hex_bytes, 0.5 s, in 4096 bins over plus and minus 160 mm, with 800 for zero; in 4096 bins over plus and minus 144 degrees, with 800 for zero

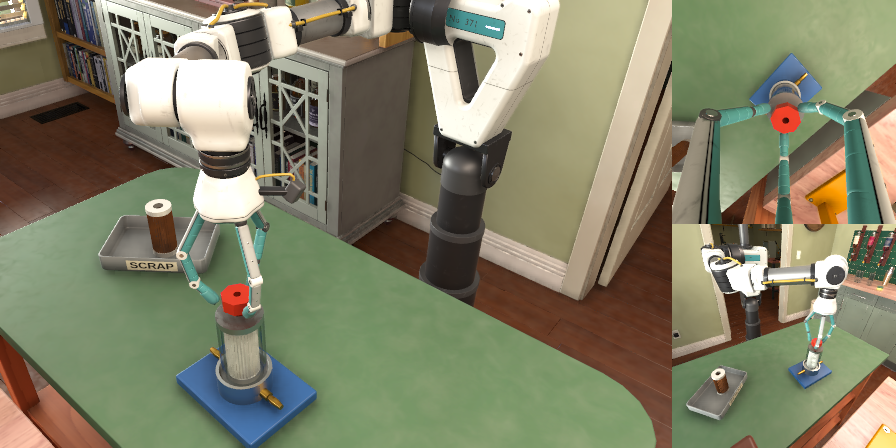R -123 549 621, 0 100 0, -47 0 -88, 49, tips 0 -30 199, 27 15 200, -27 16 199. Camera 744, 1 56 83, 100 -2 0

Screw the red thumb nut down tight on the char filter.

80B81080280280590ED938008338067D87F680183C7DE803
